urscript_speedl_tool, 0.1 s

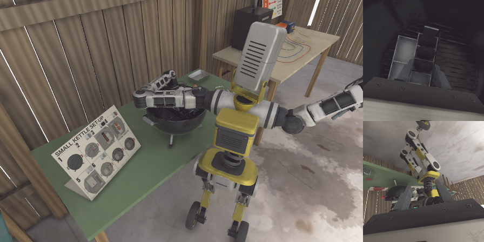R 740 716 912, -69 69 -20, 28 0 -96, 59. L -3 865 1166, 35 87 -36, -72 0 -70, 50. Base. Camera 1773, 0 64 77, 100 0 0

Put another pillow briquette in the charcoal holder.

speedl(in_tool([0.000, 0.000, 0.000, 0.00, 0.00, 0.00]), a=5) # right
rq_move(119) # right
speedl(in_tool([0.000, 0.000, 0.000, 0.00, 0.00, 0.00]), a=5) # left
rq_move(123) # left
set_base([0.000, 0.000, 0.00])
